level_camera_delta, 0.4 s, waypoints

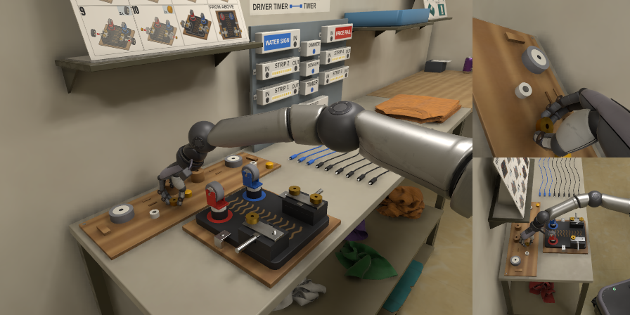R -176 410 684, -1 100 0, -91 -1 41, 18, tips 13 23 104, 20 53 105, 5 55 105, -9 36 47. Base. Camera 426, -2 40 92, 100 5 0

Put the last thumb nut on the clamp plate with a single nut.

R511467478500475500486t500511497i499495499m500493498r500499501 B500500500
